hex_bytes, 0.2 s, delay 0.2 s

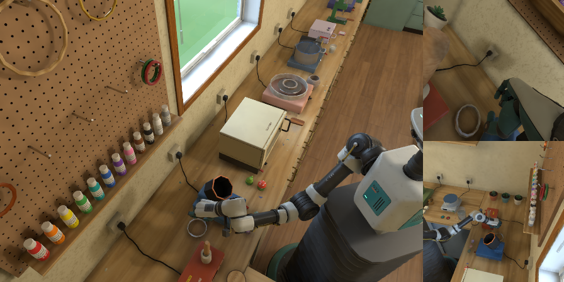R -51 1163 576, -23 96 17, -96 -25 14, 17, tips 17 24 106, 17 69 108, 6 44 74, -10 40 66, -22 39 59. Camera 1303, 0 75 66, 100 0 0

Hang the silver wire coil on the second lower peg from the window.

7FC75D9A98FB8628DDD2E800800800800800800800800800800800800800800800
